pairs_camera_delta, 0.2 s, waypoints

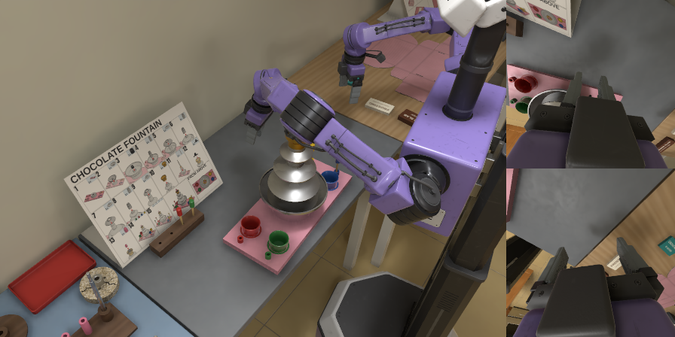R 329 -267 1606, 0 71 70, -20 -69 70, 94. L 2 -100 1419, -19 62 76, 47 -62 62, 33. Base. Camera 1116, 0 -71 -71

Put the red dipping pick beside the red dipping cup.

R: position x=+0 y=+0 z=+0 rotation rx=+0.0 ry=+0.0 rz=+0.0 grip=+1 | L: position x=-64 y=+31 z=-18 rotation rx=+0.0 ry=-6.7 rz=-6.0
